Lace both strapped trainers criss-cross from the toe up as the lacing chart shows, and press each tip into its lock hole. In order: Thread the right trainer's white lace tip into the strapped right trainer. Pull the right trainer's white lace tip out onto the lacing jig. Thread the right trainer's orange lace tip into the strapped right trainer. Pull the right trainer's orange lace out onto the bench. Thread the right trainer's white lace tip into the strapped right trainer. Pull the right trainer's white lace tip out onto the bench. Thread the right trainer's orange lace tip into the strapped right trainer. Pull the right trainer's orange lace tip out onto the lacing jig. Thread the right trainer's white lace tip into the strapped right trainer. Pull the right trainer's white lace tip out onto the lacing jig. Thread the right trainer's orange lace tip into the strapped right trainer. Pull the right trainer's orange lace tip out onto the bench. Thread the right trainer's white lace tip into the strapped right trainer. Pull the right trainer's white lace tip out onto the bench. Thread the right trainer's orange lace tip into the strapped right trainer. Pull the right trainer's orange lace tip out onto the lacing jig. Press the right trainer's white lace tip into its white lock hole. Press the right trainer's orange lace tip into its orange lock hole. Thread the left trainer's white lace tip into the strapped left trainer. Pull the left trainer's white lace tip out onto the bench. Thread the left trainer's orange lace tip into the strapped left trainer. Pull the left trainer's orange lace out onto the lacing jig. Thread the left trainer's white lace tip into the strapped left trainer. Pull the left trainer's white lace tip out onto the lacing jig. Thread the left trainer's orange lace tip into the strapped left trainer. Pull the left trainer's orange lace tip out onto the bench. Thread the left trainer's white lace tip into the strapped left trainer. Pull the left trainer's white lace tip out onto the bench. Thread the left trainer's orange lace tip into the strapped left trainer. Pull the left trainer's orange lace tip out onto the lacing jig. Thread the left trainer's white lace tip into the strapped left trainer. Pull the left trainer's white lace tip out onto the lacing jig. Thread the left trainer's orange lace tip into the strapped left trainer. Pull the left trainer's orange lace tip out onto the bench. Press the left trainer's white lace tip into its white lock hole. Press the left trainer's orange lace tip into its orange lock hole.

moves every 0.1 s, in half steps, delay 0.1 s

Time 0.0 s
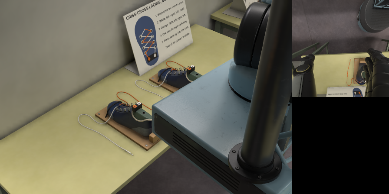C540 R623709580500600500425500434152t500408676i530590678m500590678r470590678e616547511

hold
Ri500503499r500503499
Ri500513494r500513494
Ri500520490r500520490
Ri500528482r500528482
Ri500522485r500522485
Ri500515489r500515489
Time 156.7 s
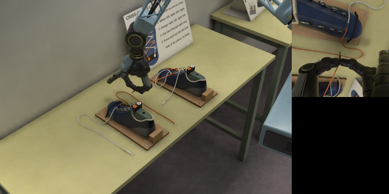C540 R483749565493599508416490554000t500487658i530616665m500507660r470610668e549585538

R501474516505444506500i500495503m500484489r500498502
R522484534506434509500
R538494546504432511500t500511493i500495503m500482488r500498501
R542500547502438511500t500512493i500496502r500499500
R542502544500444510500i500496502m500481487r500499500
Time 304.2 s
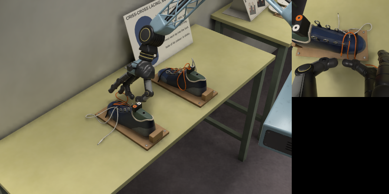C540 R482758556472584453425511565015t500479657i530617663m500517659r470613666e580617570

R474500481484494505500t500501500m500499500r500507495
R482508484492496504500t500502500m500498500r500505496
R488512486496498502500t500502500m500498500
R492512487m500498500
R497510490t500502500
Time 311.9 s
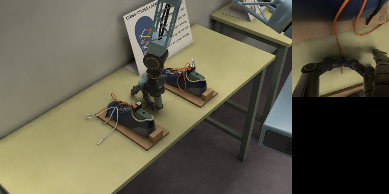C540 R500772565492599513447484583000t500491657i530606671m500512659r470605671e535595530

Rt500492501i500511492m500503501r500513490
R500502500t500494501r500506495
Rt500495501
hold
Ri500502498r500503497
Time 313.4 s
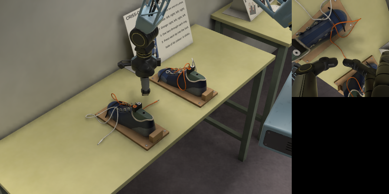C540 R493740556498599512495488599012t500481658i530622659m500517660r470623659e536571510

R441470436496584499500e458502419
R432486427497590500500e449516412
R430496423496594502500e446526412
R429500422496596502500e451530416
R430504423496596502500
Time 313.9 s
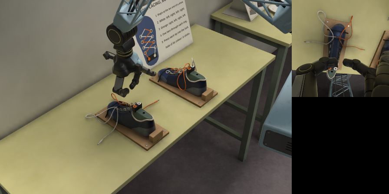C540 R478732539505600506565492575012t500481658i530622659m500517660r470623659e526571489

R432504424498594503500
R438516429499588504500
R444532435499582504500
R452556447500574503500
R460574457500566503500
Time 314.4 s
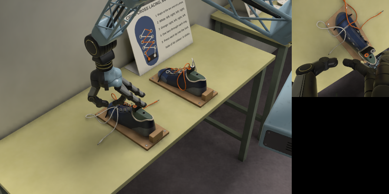C540 R461736520504600500600496502012t500481658i530622659m500517660r470623659e516580469

R468586463500556503500
R474592468502550504500
R481590476502542504500
R484580481500532503500
R490552490500520503500e484548491
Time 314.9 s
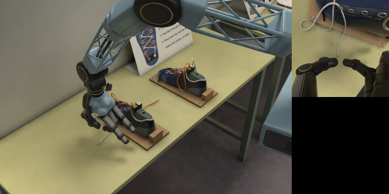C540 R453758510503600499588497453012t500481658i530622659m500517660r470623659e506600460

R497522498e493522490
Re500502497
R502498501
hold
R502512507
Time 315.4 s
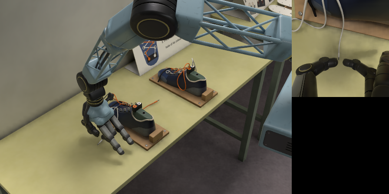C540 R451764509501600499584498445012t500481658i530622659m500517660r470623659e504607459

R505528514500498500500
R505536516
R503532512
R502524507
R500518503
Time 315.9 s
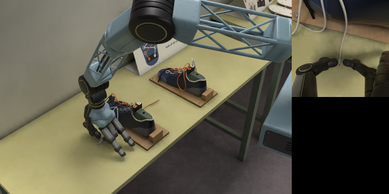C540 R452771512502600499584498446012t500481658i530622659m500517660r470623659e503611462

R500512500
hold
hold
Rt500501500i500502498m500498500r500502498
R503506500t500503500m500495500
hold
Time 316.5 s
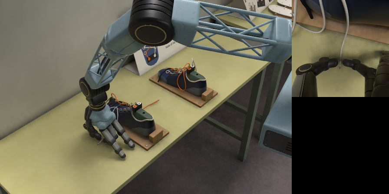C540 R452773512501600499584499446011t500482657i530622659m500516660r470622659e503613462

Rt500503501m500496501
Rt500503501m500496501
Rt500503501m500496501
Rt500503501m500496501
Rt500503501
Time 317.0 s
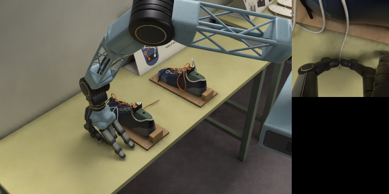C540 R452773512501600499584499446000t500486657i530621660m500509660r470622660e503613463

Rt500504501
Rt500503498m500494496r500502498
Rt500509494i500499500m500483489r500499501
Rt500515490i500495504m500474482r500495504
Rt500516490i500493506m500474481r500493506
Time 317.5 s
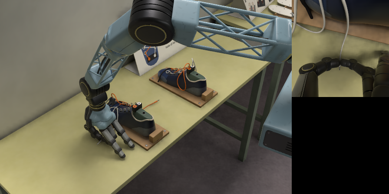C540 R452773512501600499584499446000t500488657i530619662m500508659r470620661e503613463

Ri500492506m500474481r500491507
Ri500492506
Ri500492506r500492506
R497502500t500516489i500492506m500474480r500492506
R488488499502496504500
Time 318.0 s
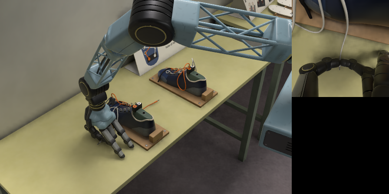C540 R452772512503600498584497446000t500488657i530616665m500507660r470615665e503613462

R477472498505492504500
R462458494505488504500i500495503m500474481
R450450490505484504500t500513492i500497502m500478485r500497502
R439446492505480504500t500510494i500496502m500483489r500496502
R436446492506478502500t500508496i500496503m500486492r500497502
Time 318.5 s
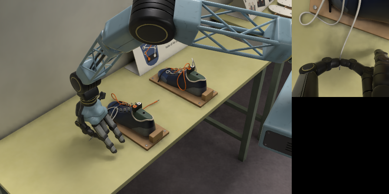C540 R443763510500600501589500455000t500488658i530607671m500507660r470608670e503610459

R433446490506478502500t500509495i500497501m500485491
R433448490506478502500t500511493i500498501m500482488r500498501
R433448492506478502500t500513492m500479486r500501499
R441452496505474504500t500514491i500497501m500477484
R458460503505464504500t500516489m500474481r500499500
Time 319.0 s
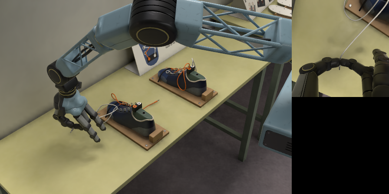C540 R426749509498600506597503474000t500488658i530603673m500507661r470605672e504609455

R481470518506452505500t500517488i500497501m500473479
R509484534507440508500i500496502r500496502
R531494546507430510500i500495502r500496502
R544504551506428509500r500496502
R547506550503432510500
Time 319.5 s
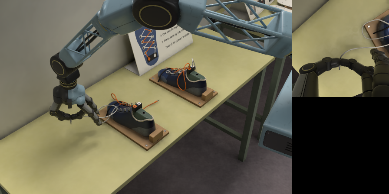C540 R426744516488599509596509525000t500488658i530596676m500507661r470601674e506601462

R546508549503434510500r500496502
R544506545503438510500
R541504538501442508500
R539504534498444509500
R539502534497444508500
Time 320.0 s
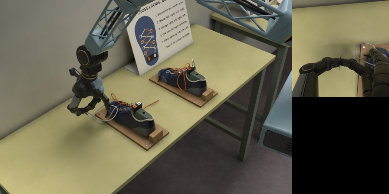C540 R436746527477597502566514574000t500488658i530595676m500507661r470597676e515590489

R539502534495444506500
R538500529495444506500
R540500527495440506500
R544498525494436508500
R546498525492432507500
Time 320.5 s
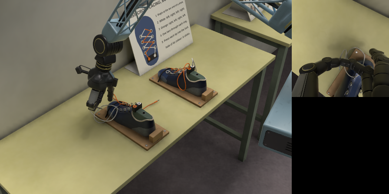C540 R446746534475596487519518596000t500488658i530595676m500507661r470597676e529588517

R550498520491426506500
R552500517491424506500
R552504511490434503500e547536570
R548508503492450501500e533530550
R531510498494472501500
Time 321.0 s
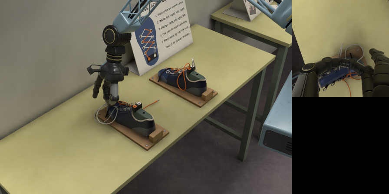C540 R459746538484593468459523588000t500488658i530595676m500507661r470597676e544595539

R512506497497488500500
Ri500499500m500473480r500498500
Rt500514491i500497501m500478484r500497501
Rt500511494i500495502m500482489r500495502
Rt500508495i500497502m500486491r500496502
